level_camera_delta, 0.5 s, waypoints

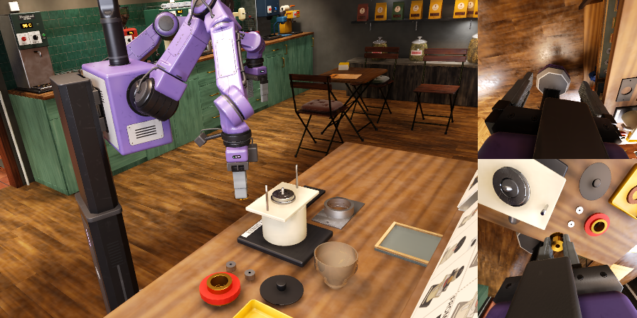R -30 436 866, 0 100 0, -4 0 -100, 23. L 44 380 1589, 0 100 0, 53 0 -85, 94. Base. Camera 633, -3 38 93, 100 8 0

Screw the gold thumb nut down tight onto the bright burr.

R579472547501448500477 L500500500 B500500500
